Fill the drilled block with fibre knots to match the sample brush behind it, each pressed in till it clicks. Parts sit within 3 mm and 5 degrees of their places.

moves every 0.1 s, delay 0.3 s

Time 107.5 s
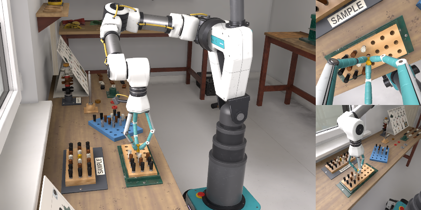C521 R486651543500600500571500571007t500491699i509505699m491506699e460547621

R501509500
hold
R501502499
hold
hold
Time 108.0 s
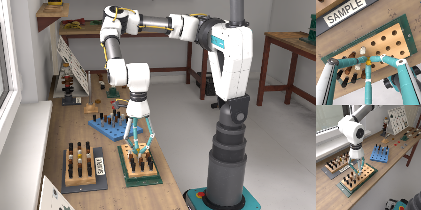C521 R486656543500600500571500571007t500491699i509505699m491506699e459549620

Rt500506498i492495497m508496497
Rt500499500i500500501m500500501
Ri501500500m499500500
Rt500498500i501501500m499501500
Rt500498500i502501499m498501499
Rt500497500m498501500
Rt500497500i503502500m497502500
Rt500497500m498501500
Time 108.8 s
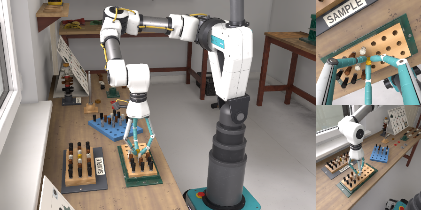C521 R486656543500600500571500571013t500488699i511506699m488507699e459549620

Rt500497500m498501500
Ri502501501
R501494500m499500501
R501486500
R499477504500499500500e500485509
R497469512500498500500
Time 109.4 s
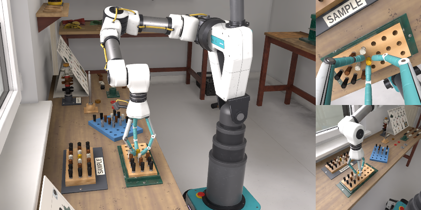C521 R486656543500600500571500571021t500483699i515509700m485508699e459549620

R490471526500496500500
R485481542500493500500
R479492555500492500500
R477498561501491500500
R476499563501492500500e504500569
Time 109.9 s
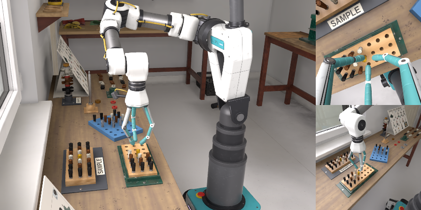C521 R483645550500600500568500574021t500483699i515509700m485508700e459542630

R477499563501491500500e509498567
R477499562501491500500
R477499562501491500500
R477499562501492500500
R477499563501492500500
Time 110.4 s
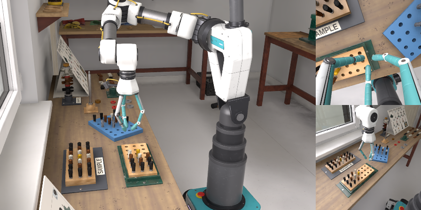C521 R473645577500600500557500582021t500483699i515509700m485508700e461542660

R477499562500492500500e529507564
R477499562500491500500
R477499562501491500500
R477500562501491501500
R479503558501492501500
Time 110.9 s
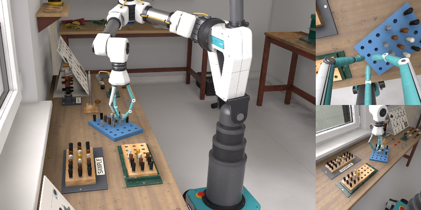C521 R462645604500600499547500589021t500483699i515509700m485508700e472545688

R481508552501493501500e531513538
R486512539501494500500e521510524
R491516524501496500500e512508514
R496514511500497500500e504506504
hold
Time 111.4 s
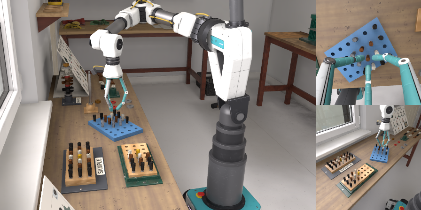C521 R453648628500600500536500593021t500483699i515509700m485508700e485550707

hold
R501499499
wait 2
R501502499
R501506499
R501511499
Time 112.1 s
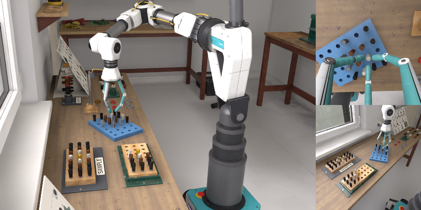C521 R452652631500600500533500594021t500483699i515509700m485508700e486551708

R501513499
R502513499
R502511499
hold
hold
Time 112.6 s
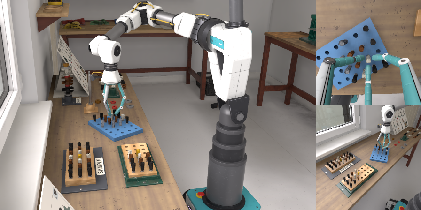C521 R452656631500600500534500594021t500483699i515509700m485508700e485552707

R501500499
hold
hold
Rt500501501i497498500m503499500
Rt500504501i495497500m505498500
Rm505497500
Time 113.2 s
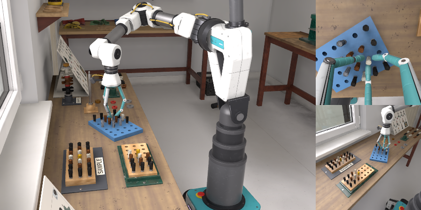C521 R452658631500600500534500594021t500483699i515509700m485508700e485553707

Rt500506500i495497500m505497500
Rt500504499i496498499m504498499
Rt500508497i491495496m509495496
Rt500512495i485491493m515491493
Rt500513495i483490492m518490492
